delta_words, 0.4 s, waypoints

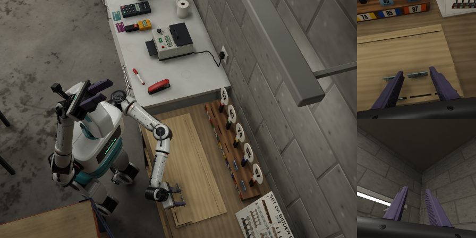R -182 937 603, 62 -77 -19, -29 0 -96, 42. L 90 1956 585, 56 81 18, 30 0 -95, 65. Base. Camera 2058, 4 88 48, 100 -4 0

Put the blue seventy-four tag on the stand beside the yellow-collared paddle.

R near 1 L right 20 down 22 away 5 tipaway 0 B500500500
